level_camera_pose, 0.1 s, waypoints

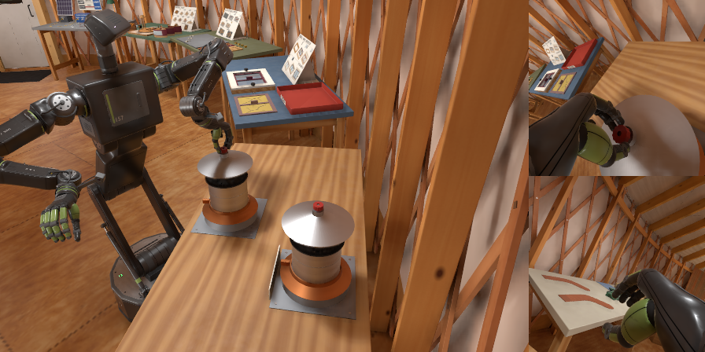R -557 651 767, 33 65 -68, 2 -73 -69, 42, tips 15 18 124, 21 75 125, 4 75 125, -12 75 122, -28 77 109. L -180 626 1210, 0 100 0, -59 0 -81, 25, tips 15 -26 125, 24 -67 126, 6 -65 126, -10 -40 66, -22 -39 60. Base. Camera 943, -2 53 85, 100 4 0
R361663442533565432502427431042t500500500i500500500m500500500r500500500l500500500 L455657552500600500441500419025t500500500i500500500m500500500r500500500l500500500 B500500500

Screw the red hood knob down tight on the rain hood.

R361663442533565432502427431041i500501500 L455657552501600499415500447008t501480494i499510497m500506496r500499498l501500498 B501500500
